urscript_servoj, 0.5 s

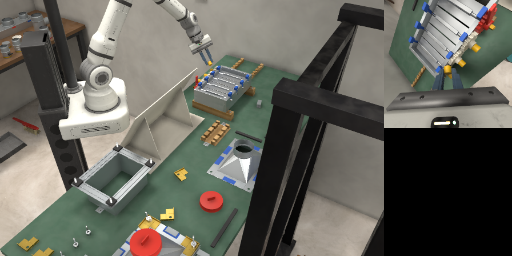R joints -24 26 110 -42 36 150, 600 145 159, 40 -26 -88, -91 -1 -41, 18. Torso joints 532. Base. Camera 193 -1392 1051, 15 75 -64, 98 -21 -1
servoj([-0.4218, 0.4546, 1.9130, -0.7403, 0.6282, 2.6134])
rq_move(214)
set_torso([0.532])
set_base([0.000, 0.000, 0.0000])

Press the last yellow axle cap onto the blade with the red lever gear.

servoj([-0.5495, 0.4118, 2.1214, -1.0084, 0.6994, 2.6559])
rq_move(255)
